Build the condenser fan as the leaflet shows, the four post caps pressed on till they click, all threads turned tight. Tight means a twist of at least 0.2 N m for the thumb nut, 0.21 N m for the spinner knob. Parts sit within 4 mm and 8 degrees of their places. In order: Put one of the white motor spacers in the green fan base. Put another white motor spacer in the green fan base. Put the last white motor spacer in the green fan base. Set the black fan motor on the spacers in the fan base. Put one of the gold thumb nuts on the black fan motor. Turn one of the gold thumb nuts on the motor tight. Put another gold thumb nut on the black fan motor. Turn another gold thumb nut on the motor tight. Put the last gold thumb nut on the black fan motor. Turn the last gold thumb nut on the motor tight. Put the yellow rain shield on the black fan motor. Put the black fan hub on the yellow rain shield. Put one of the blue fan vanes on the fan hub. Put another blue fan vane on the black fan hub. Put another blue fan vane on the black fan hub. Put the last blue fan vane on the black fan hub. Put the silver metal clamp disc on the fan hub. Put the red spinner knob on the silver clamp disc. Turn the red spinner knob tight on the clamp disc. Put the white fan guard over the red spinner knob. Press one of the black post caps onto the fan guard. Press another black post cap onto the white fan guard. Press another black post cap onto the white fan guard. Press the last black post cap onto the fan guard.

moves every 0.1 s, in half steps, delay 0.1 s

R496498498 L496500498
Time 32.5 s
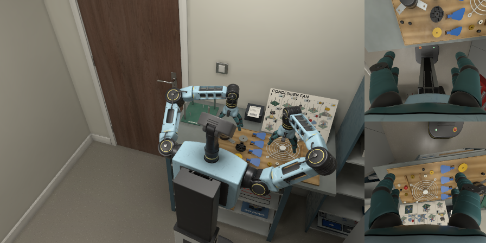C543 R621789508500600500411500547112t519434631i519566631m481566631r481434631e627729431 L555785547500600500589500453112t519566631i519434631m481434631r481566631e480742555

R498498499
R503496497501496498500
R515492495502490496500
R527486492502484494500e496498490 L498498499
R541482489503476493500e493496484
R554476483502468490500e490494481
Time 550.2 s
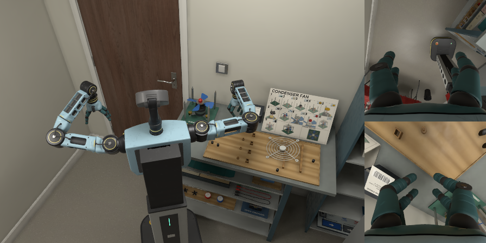C543 R583825609505600498406505468031t518476631i519523631m481523631r481477631e582777534 L365785566500600500599500517112t519566631i519434631m481434631r481566631e330764508

R622538403496490494500
R622540403496490494500
R623540401496490494500
R623538401496490494500
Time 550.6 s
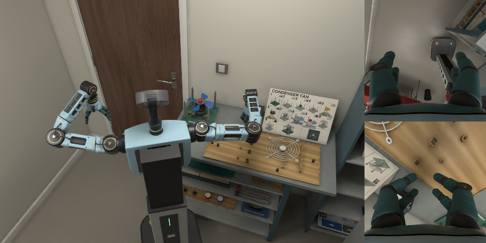C543 R603832594508600497408506462031t518476631i519523631m481523631r481477631e582781521 L365784566500600500599500517112t519566631i519434631m481434631r481566631e330764508

R623536401498492495500e494514446
R624536402499492493500e493516454
R624538402499492493500e493516465
R624538402499492493500
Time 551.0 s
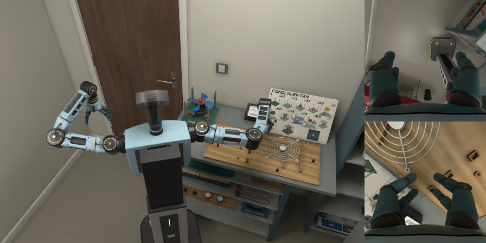C543 R624838578510599496410508458031t518476631i519523631m481523631r481477631e581784513 L365784566500600500599500517112t519566631i519434631m481434631r481566631e330764508

R619536404498494495500
R613534408498494495500
R595526422
R572520441500496496500
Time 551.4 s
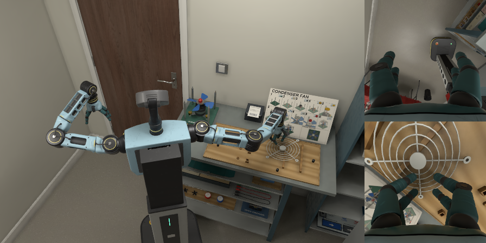C543 R642844564512599496411508454031t518476631i519523631m481523631r481477631e581784513 L365784566500600500599500517112t519566631i519434631m481434631r481566631e330764508

R544512462
hold
hold
hold
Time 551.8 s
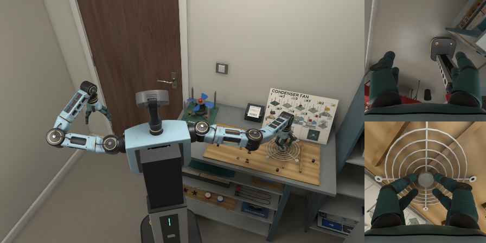C543 R648846559513599496412509453031t518476631i519523631m481523631r481477631e581784514 L365784566500600500599500517112t519566631i519434631m481434631r481566631e330764508

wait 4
R497498501
hold
hold
hold
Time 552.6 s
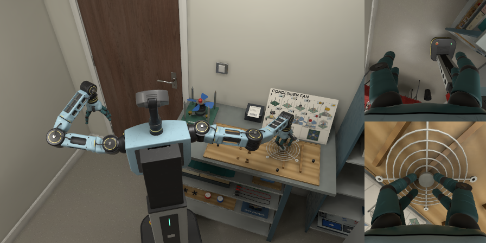C543 R648846559513599496412510453031t518476631i519523631m481523631r481477631e581784514 L365784566500600500599500517112t519566631i519434631m481434631r481566631e330764508

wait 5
R496508498500502500500
R494520500501504498500e499512497
R496532500
R499538497
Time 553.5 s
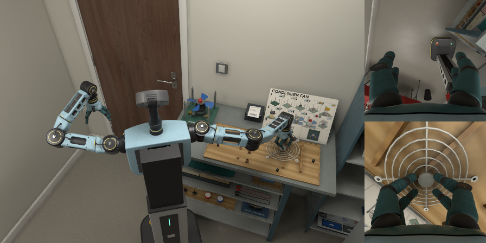C543 R647848560514599496412510455031t518476631i519523631m481523631r481477631e581785513 L365785566500600500599500517112t519566631i519434631m481434631r481566631e330764508

R502532496
R502524496500500500500
R501514498
hold
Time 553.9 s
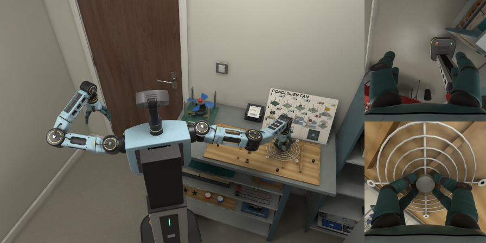C543 R648853560514599496411511455029t518477631i519522631m481523631r481477631e581786515 L365784566500600500599500517112t519566631i519434631m481434631r481566631e330764508

Ri500502501
Rt500505500i500496501m500495500r500506500
Rt500502500i500500501m500499500r500502499
Rt500504499i500494498m500494498r500507498
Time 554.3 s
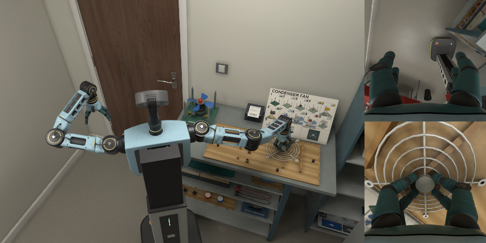C543 R648853560514599496411511455024t518480631i519520631m481520631r481480631e581786515 L365785566500600500599500517112t519566631i519434631m481434631r481566631e330764508

Rt500505498i500490496m500489496r500511496
R499498497t500506498i500488496m500487496r500512496
R499494497t500503499i500494498m500493498r500507498
R499488497i500495499
